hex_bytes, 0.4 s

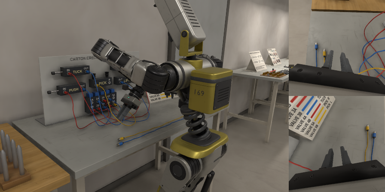R 175 410 1488, 17 71 68, 95 7 -31, 24. L -115 426 1124, -55 75 -37, -50 6 86, 23. Base. Camera 526, 1 27 96, 100 -2 0

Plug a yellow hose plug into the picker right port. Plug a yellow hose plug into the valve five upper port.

959BF3AA25978219C4C8F7186019E3994899588C9C800800800
